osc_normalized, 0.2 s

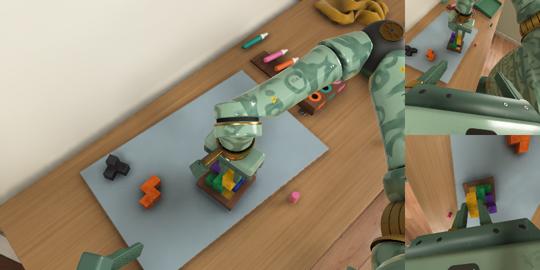R 405 -245 144, 0 -1 -100, 100 -9 0, 23. L 357 20 347, -12 -73 -67, -99 7 11, 110. Base. Camera 266 57 848, 30 -42 -86, -83 -55 -2

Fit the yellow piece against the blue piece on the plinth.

[-0.001, 0.002, -0.018, 0.000, 0.000, 0.000, 0.61, 0.000, 0.000, 0.000, 0.000, 0.000, 0.000, -1.00, 0.000, 0.000, 0.000]
